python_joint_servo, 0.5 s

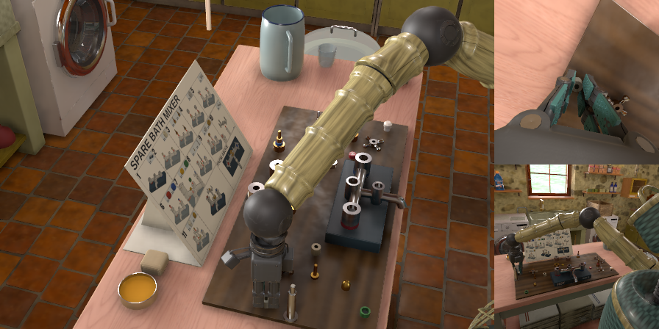R joints 121 -9 45 67 -37 -66 51, 816 224 902, -1 0 -100, -1 -100 0, 16. Torso joints 516. Base. Camera 796 1008 1925, 6 -75 -65, -100 -7 0
arm.servo_j([2.117, -0.162, 0.789, 1.178, -0.640, -1.145, 0.899])
arm.gripper.move(0.016)
torso.move(0.516)
base.move(0.000, 0.000, 0.000)

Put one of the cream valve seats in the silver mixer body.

arm.servo_j([2.147, -0.152, 0.805, 1.176, -0.632, -1.175, 0.887])
arm.gripper.move(0.000)
